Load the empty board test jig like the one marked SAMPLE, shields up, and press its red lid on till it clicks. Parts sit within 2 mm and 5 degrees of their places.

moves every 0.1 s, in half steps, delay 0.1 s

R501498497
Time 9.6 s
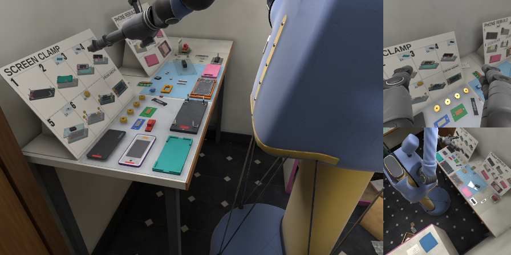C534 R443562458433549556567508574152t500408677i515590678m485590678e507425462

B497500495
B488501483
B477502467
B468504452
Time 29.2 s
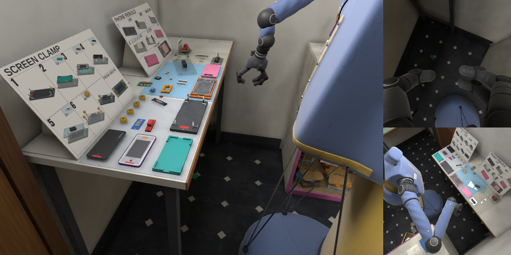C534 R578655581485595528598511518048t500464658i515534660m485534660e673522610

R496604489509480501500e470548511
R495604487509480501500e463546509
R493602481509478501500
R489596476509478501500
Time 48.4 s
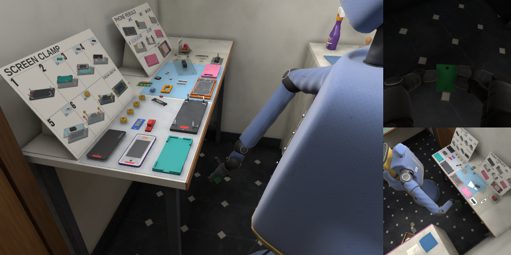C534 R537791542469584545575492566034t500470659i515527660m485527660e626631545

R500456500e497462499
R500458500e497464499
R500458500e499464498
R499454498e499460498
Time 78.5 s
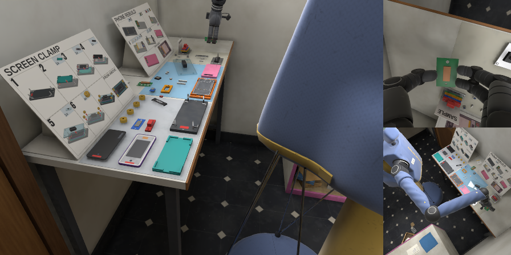C534 R527608635487596525501526403038t500468659i515528660m485528660e636499576

R487494458511464494500e506490498
R489494457511464494500
R491494457505466492500
R493496458500466489500
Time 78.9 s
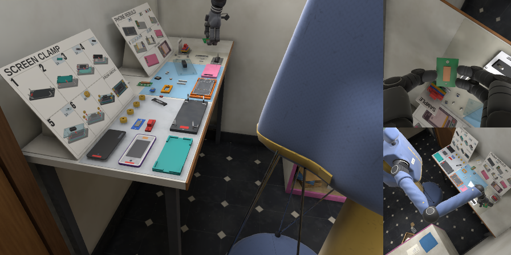C534 R524607627484594529527533409038t500468659i515528660m485528660e639497575

R493496458498464488500
R495496457498464488500
R497496456495466487500
R499496456495466487500
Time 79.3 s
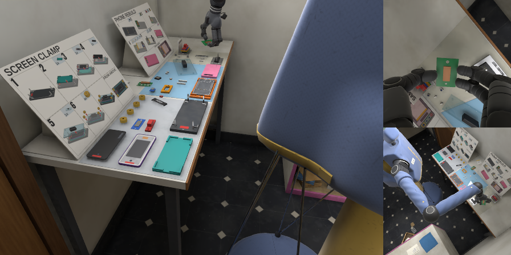C534 R523607618486596524553528420038t500468659i515528660m485528660e637495575

R501496455493466488500
R503498456493466486500e478486499
R505498456491466486500
R507498455490466489500
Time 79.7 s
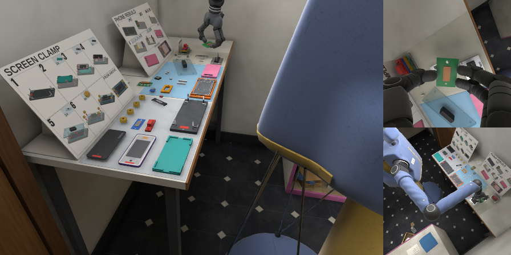C534 R523608609490598517574519435038t500468659i515528660m485528660e634493575

R511500454490466489500
R512500451490466489500
R515500448490464489500
R518502445490466489500
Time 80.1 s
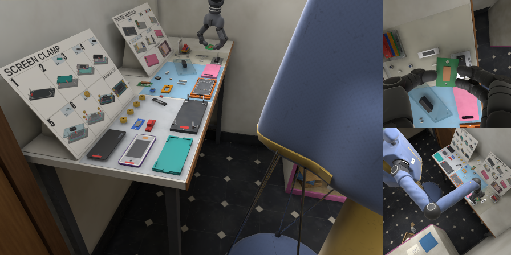C534 R526608599495600508589508455038t500468659i515528660m485528660e633491575

R523506445490470491500e497494499
R523508447490474495500
R519510459492484496500
R515514471497494497500
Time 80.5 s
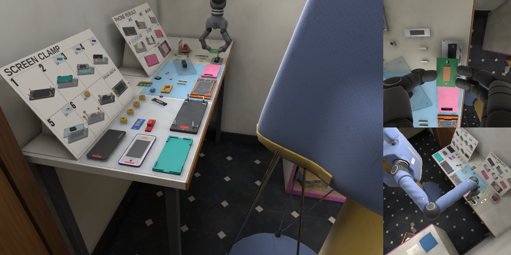C534 R531610588499600500597501475038t500468659i515528660m485528660e633489574

R505512485
R502504493
hold
R501498497
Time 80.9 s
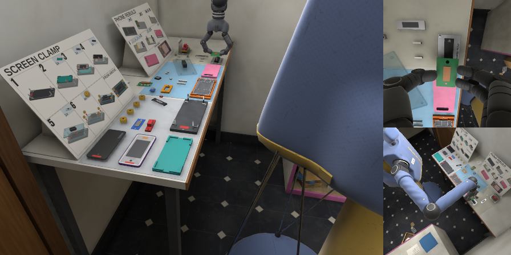C534 R532613586500600500597500476038t500468659i515528660m485528660e634491575

hold
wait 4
R501498504500498500500
R504500511
R507502521
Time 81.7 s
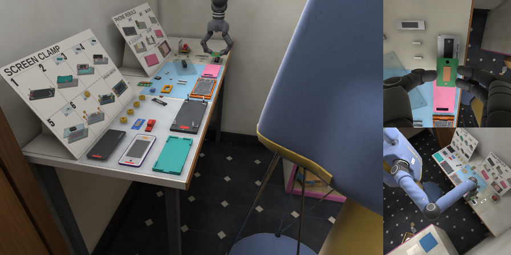C534 R532613586500600500597500476038t500468659i515528660m485528660e634491575

R509504526
R508504529502498499500
R508504527t500507497i500496499m500496499
R507502521
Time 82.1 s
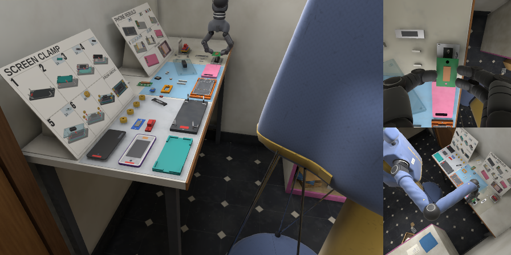C534 R534614592500600499597500477038t500468659i515528660m485528660e634492575

R507500512
hold
R500496500
hold
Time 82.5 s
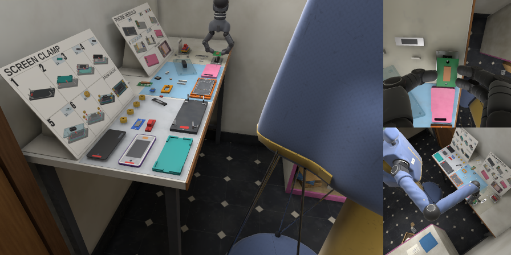C534 R535615596500600500597500478038t500469659i515529660m485529661e635493575

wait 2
R501500497501498502500
R499502498
R501506497500500500500
R499506496
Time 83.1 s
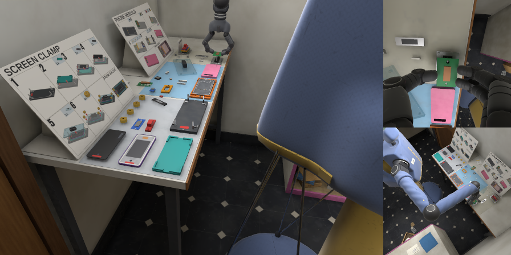C534 R535616596500600500598500479038t500469659i515529660m485529661e635493575

R499508496
R499506498
R501508497
R501508497
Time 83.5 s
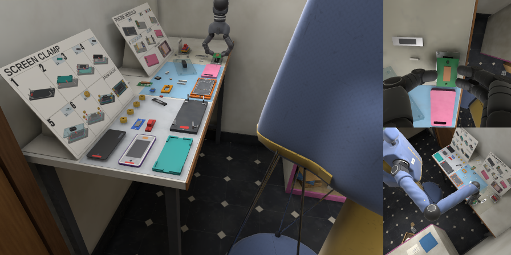C534 R535618596500600500598500478038t500469659i515529660m485529661e634494575

R501508497
R499508496
R499508496e492502501
R501508497
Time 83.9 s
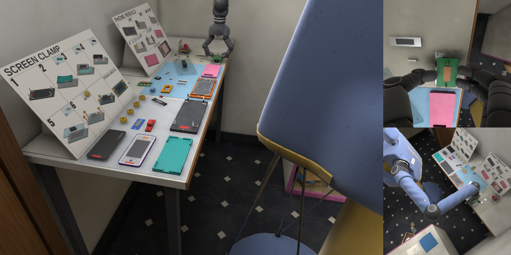C534 R535620596500600500598500478038t500469659i515529660m485529661e634495575

R501506497
R501508497
R499508498
R501510496t500505498m500495498
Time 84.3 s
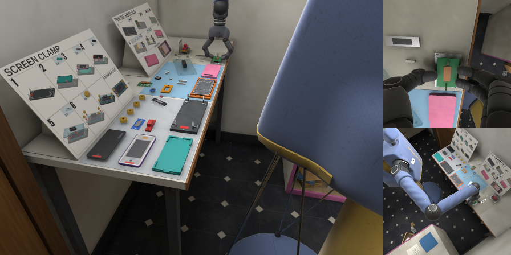C534 R535623596500600500598500478037t500469658i515529660m485528660e633495576

R499498498t500503499i500497499m500496499
R499496498
hold
hold
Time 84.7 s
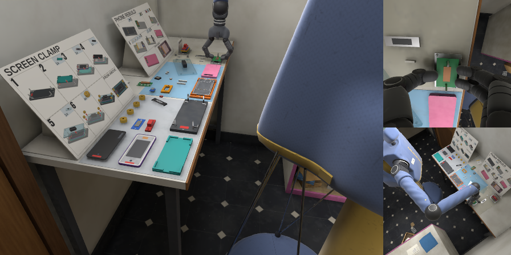C534 R535623596500600500598500478035t500470658i515528660m485528660e633496576

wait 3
Rt500501500i500499500m500499500
R501496496t500499500i500501500m500501500
Rt500498500i500502500m500502500
Rt500496500i500503500m500503500
Rt500495501i500504500m500504500
Rt500497500i500504500m500504500
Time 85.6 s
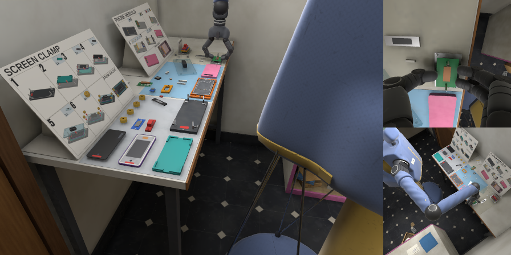C534 R535623596500600500598500478038t500468658i515529660m485529660e633496576

hold
hold
Rm500501500
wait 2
R499482498
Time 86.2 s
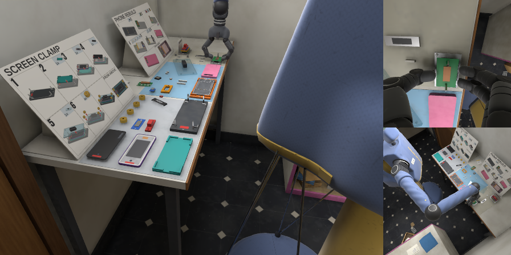C534 R535623596500600500598500478045t500465658i515533660m485533660e634496576

R499464498
R498442494503500501500
R495428487508500504500
R478428463516500509500
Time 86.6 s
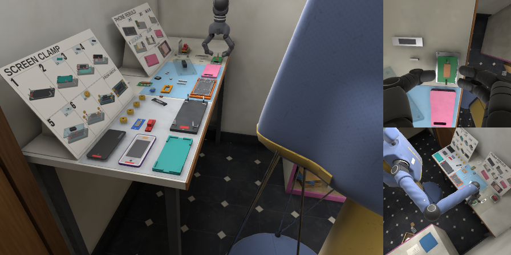C534 R535616596500600501598501478046t500465658i515533660m485533660e635493575

R465440438524500515500e519476493
R456456426528500518500e513482495
R453470423527498522500e508492497
R451484424525498523500
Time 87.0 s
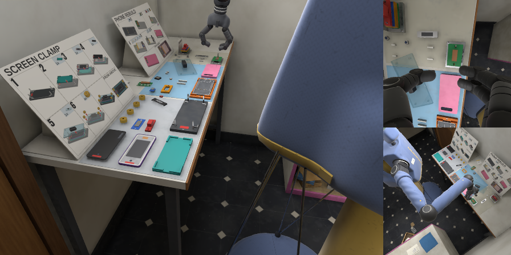C534 R528604586490598517597514479046t500465658i515533660m485533660e640487573

R451490422526498525500
R449494416522498526500
R447496411517498524500e459506504
R443494412508498516500e441496502
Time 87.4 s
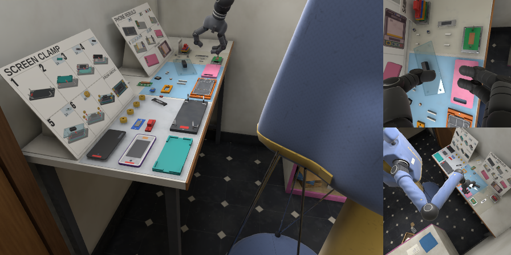C534 R517602570473590534593534485046t500465658i515533660m485533660e636488574

R440496411500496511500e430496500
R440498411494496506500e430498500
R441498413491496505500e428496496
R442498415490496502500e425494493
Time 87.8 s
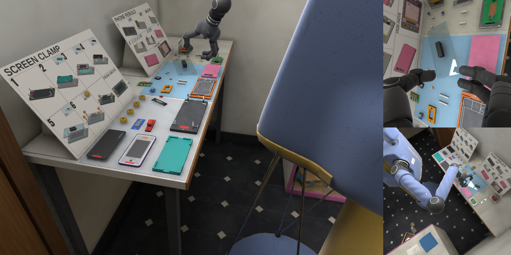C534 R504601551464586535590542488046t500465658i515533660m485533660e619485574

R442498415486496497500e419492489
R440498415480498486500
R441502419475498479500
R442508423474498475500
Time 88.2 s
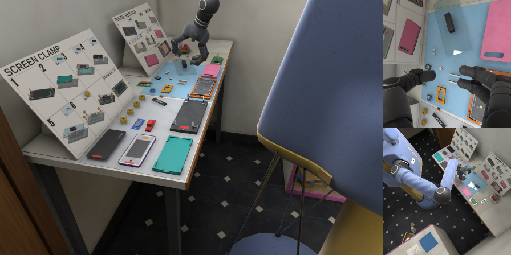C534 R491602534467591526591538485046t500465658i515533660m485533660e599482571

R447514430475498473500e401506474
R448522432478498470500e393508468
R450534433481498471500e389520463
R458548443485500476500e404536469
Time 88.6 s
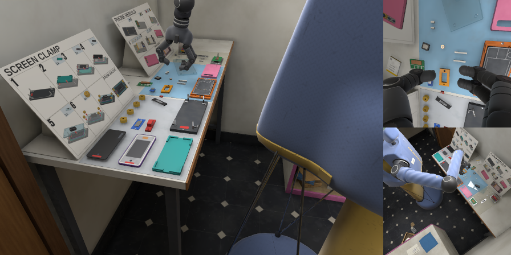C534 R480605518485599509597516481046t500465658i515533660m485533660e577482564

R470554458489500481500e425542476
R485546476e455538487
R494534489497500497500e482528498
R501518496
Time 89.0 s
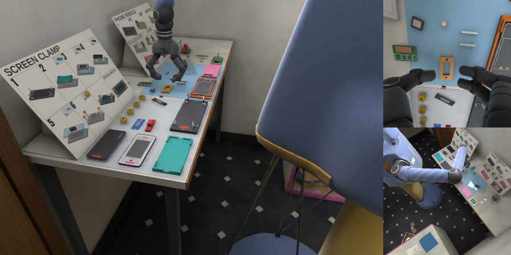C534 R473616509500600501598500481046t500465658i515533660m485533660e560489559

hold
R499498498
hold
hold
hold
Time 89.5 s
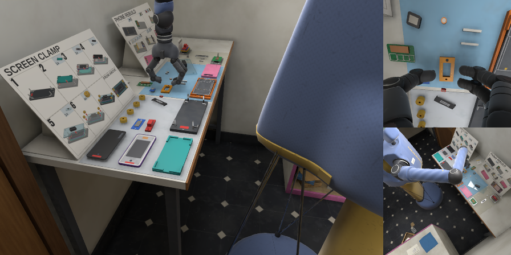C534 R473619509500600500598500480046t500465658i515533660m485533660e559491559

hold
R501498496
R501500497
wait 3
R501510496500496500500
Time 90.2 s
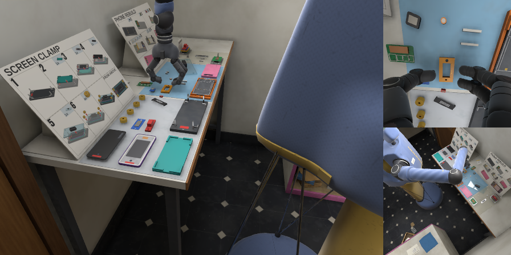C534 R473619509500600500598500480046t500465658i515533660m485533660e559491559

R501522496500494500500
R501526496
R501522496
R501512497
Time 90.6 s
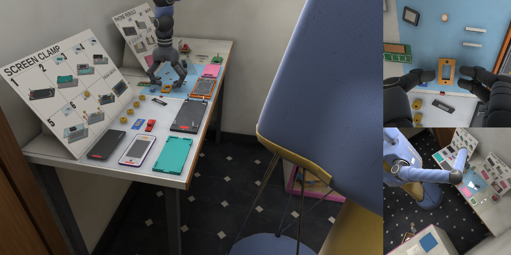C534 R473623508500600499599500483046t500465658i515533660m485533660e558493559

R501502497
hold
hold
Rt500502500i500496500m500496500
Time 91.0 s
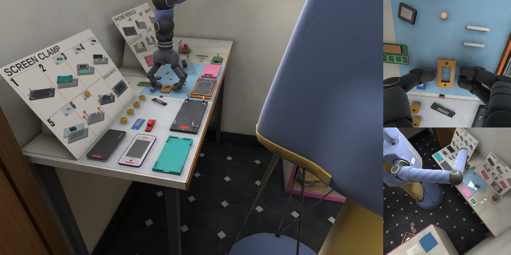C534 R474625508500600499599500483046t500465658i515533660m485533660e558495559

R499498498t500503500i500495500m500495500
Rt500506500m500495500
Rt500505500i500495500m500495500
Rt500504500i500495500m500495500
